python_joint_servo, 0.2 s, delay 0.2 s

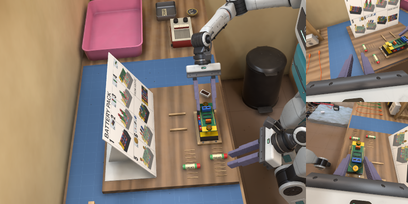R joints 67 27 -73 88 -84 60 -40, 489 54 120, -2 69 -72, 100 2 -1, 50. L joints 69 104 -78 140 -123 39 40, 435 346 193, 73 -16 -67, -21 -98 0, 30. Torso joints 348. Base. Camera 606 1026 1266, 6 -66 -75, -100 1 -9
right.servo_j([1.168, 0.475, -1.271, 1.538, -1.459, 1.041, -0.702])
right.gripper.move(0.050)
left.servo_j([1.199, 1.818, -1.361, 2.442, -2.141, 0.680, 0.705])
left.gripper.move(0.030)
torso.move(0.348)
base.move(0.000, 0.000, 0.000)

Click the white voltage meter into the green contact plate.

right.servo_j([1.171, 0.515, -1.264, 1.596, -1.475, 1.023, -0.641])
left.servo_j([1.199, 1.818, -1.360, 2.443, -2.142, 0.681, 0.706])
